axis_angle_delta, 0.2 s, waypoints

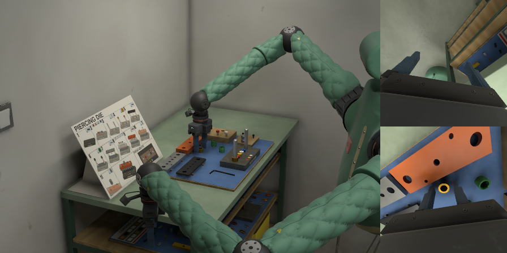R 647 -545 34, 0 0 -100, -64 -77 0, 43. L 814 91 -3, 0 0 -100, 0 -100 0, 110. Base. Camera 681 1643 960, 0 -94 -35, -100 0 0

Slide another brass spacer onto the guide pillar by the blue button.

right position: -0.1 0.0 0.0; gripper: 0.3
left position: 0.0 0.0 0.0; rotation: -0.96 -0.27 0.05 0.1
base: 0.0 0.0 0.0
